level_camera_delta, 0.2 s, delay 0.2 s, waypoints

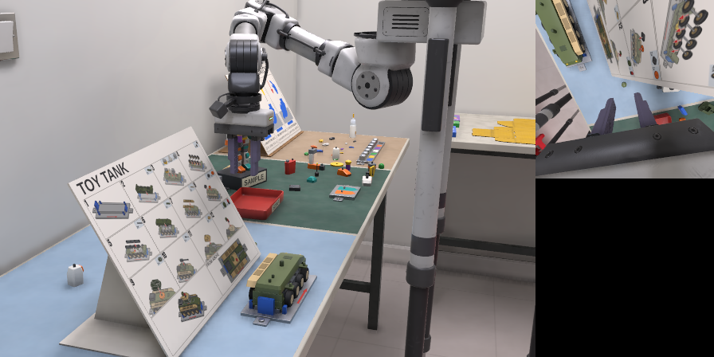R -46 338 1219, 0 100 -1, -94 0 33, 33. Base. Camera 520, 0 28 96, 100 -1 0

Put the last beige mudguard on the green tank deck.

R483460620500497499500 B500499501
